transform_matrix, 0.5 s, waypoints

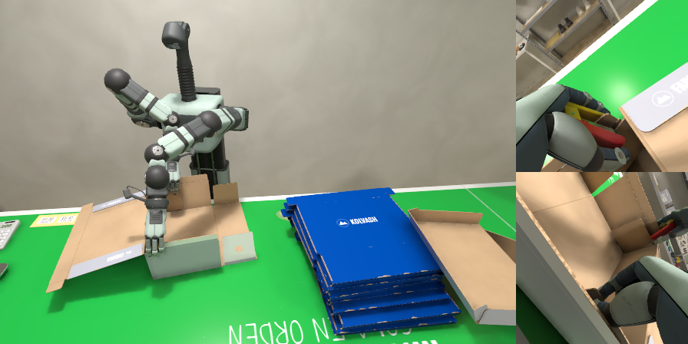R 400 34 99, 6 -14 -99, 91 40 0, 0, tips 13 36 104, 14 44 105, 5 38 53, -8 37 46. L 706 94 125, 3 -18 -98, -92 -39 5, 40, tips 12 -12 104, 18 -64 105, 4 -65 105, -11 -59 102. Base. Camera 1278 506 766, -84 -14 -53, -16 99 -1
right matrix: -0.398 0.915 0.064 0.400 0.904 0.404 -0.144 0.034 -0.158 0.000 -0.987 0.099; gripper: 0.000; thumb: 0.013 0.036 0.104; index: 0.014 0.044 0.105; middle: 0.005 0.038 0.053; ring: -0.008 0.037 0.046
left matrix: 0.395 -0.918 0.025 0.706 -0.901 -0.393 -0.182 0.094 0.177 0.049 -0.983 0.125; gripper: 0.040; thumb: 0.012 -0.012 0.104; index: 0.018 -0.064 0.105; middle: 0.004 -0.065 0.105; ring: -0.011 -0.059 0.102
base: 0.000 0.000 0.000

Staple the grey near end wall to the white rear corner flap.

right matrix: -0.399 0.915 0.063 0.400 0.903 0.404 -0.143 0.035 -0.157 0.000 -0.988 0.099; gripper: 0.001; thumb: 0.016 0.061 0.090; index: 0.019 0.019 0.090; middle: 0.005 0.038 0.052
left matrix: 0.388 -0.921 0.023 0.691 -0.904 -0.386 -0.182 0.126 0.177 0.050 -0.983 0.120; gripper: 0.037; thumb: 0.013 -0.016 0.105; index: 0.017 -0.064 0.105; ring: -0.011 -0.060 0.102
